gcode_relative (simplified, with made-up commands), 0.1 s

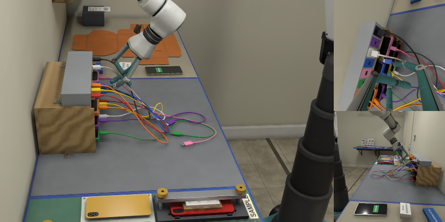R 614 -376 991, 50 -38 -78, -62 47 -63, 49, tips 0 53 154, 17 10 199, -17 10 199. Base. Camera 1068 763 1596, -44 -74 -50, -87 48 5

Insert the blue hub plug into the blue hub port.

G91 G1 X0.6 Y-2.4 Z-2.5 A-0.2 B-1.0 C3.4 S48.9
